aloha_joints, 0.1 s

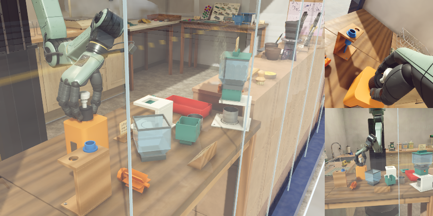R joints 22 15 104 -40 -110 67, 487 -298 147, 0 0 -100, -29 -96 0, 34, tips 20 30 148, 27 83 150, 5 83 149, -16 79 146. Torso joints 821. Camera 1003 -984 490, -35 86 -37, 92 38 1
[0.391, 0.265, 1.817, -0.694, -1.920, 1.175, 0.29, 0.020, 0.030, 0.148, 0.027, 0.083, 0.150, 0.005, 0.083, 0.149, -0.016, 0.079, 0.146, 0.821]

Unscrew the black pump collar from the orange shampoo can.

[0.396, 0.255, 1.827, -0.684, -1.898, 1.146, 0.16, 0.024, 0.067, 0.135, 0.026, 0.061, 0.143, 0.006, 0.071, 0.145, -0.016, 0.078, 0.146, 0.821]
